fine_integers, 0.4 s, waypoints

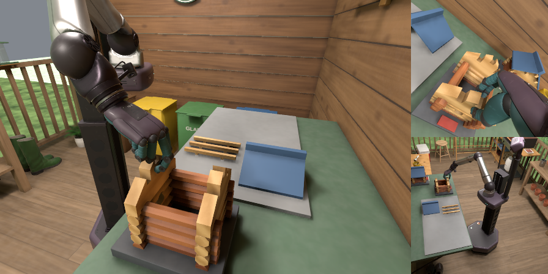R 231 -584 187, 1 2 -100, 92 -39 0, 20, tips 15 29 124, 24 63 126, 6 64 125, -10 43 56, -22 42 51. Base. Camera 305 -966 438, 9 89 -45, 100 -9 2
23150,-58438,18688,-26112,-17246,-229,1954,1477,2886,12412,2361,6315,12572,555,6366,12461,-997,4306,5596,-2196,4194,5060,0,0,0

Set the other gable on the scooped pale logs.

23150,-58438,18688,-26097,-17242,-248,3597,1483,2070,12437,2370,7318,12597,559,7169,12482,-997,4256,5896,-2146,3994,5260,0,-50,0
